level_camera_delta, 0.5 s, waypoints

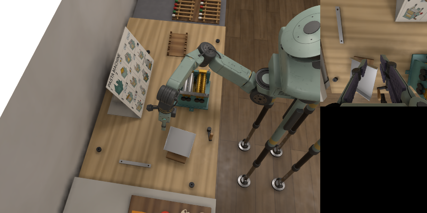R -6 1221 668, -6 100 1, 16 0 99, 34. Base. Camera 1387, -2 85 53, 100 2 0

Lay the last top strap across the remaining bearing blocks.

R410572361501500507500
